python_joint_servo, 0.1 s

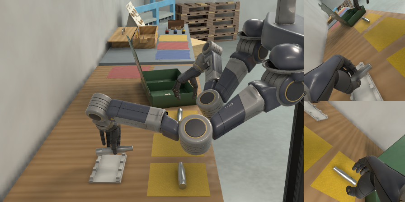R joints -40 57 86 138 -29 -113 -75, 347 -282 953, -1 0 -100, 100 0 -1, 50, tips 15 14 124, 21 79 126, 4 79 125, -12 80 122, -28 81 109. L joints 20 73 -58 42 90 -87 -74, 610 121 923, 0 0 -100, 1 100 0, 20, tips 17 -29 124, 20 -64 125, 4 -63 125, -12 -61 121, -28 -60 109. Torso joints 564. Base. Camera 401 1182 1542, 6 -92 -38, -100 -5 -4
right.servo_j([-0.693, 0.990, 1.493, 2.413, -0.503, -1.964, -1.301])
right.gripper.move(0.050)
right.move_thumb(0.015, 0.014, 0.124)
right.move_index(0.021, 0.079, 0.126)
right.move_middle(0.004, 0.079, 0.125)
right.move_ring(-0.012, 0.080, 0.122)
right.move_little(-0.028, 0.081, 0.109)
left.servo_j([0.353, 1.266, -1.006, 0.738, 1.570, -1.519, -1.299])
left.gripper.move(0.020)
left.move_thumb(0.017, -0.029, 0.124)
left.move_index(0.020, -0.064, 0.125)
left.move_middle(0.004, -0.063, 0.125)
left.move_ring(-0.012, -0.061, 0.121)
left.move_little(-0.028, -0.060, 0.109)
torso.move(0.564)
base.move(0.000, 0.000, 0.000)

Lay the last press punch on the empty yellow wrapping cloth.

right.servo_j([-0.723, 0.997, 1.480, 2.382, -0.513, -1.921, -1.259])
right.move_thumb(0.015, 0.015, 0.124)
right.move_little(-0.027, 0.081, 0.109)
left.servo_j([0.355, 1.267, -1.006, 0.743, 1.570, -1.520, -1.295])
left.gripper.move(0.005)
left.move_thumb(0.019, -0.060, 0.111)
left.move_index(0.020, -0.045, 0.118)
left.move_middle(0.005, -0.054, 0.122)
left.move_ring(-0.012, -0.058, 0.120)
left.move_little(-0.028, -0.061, 0.109)
base.move(-0.011, -0.003, 0.000)
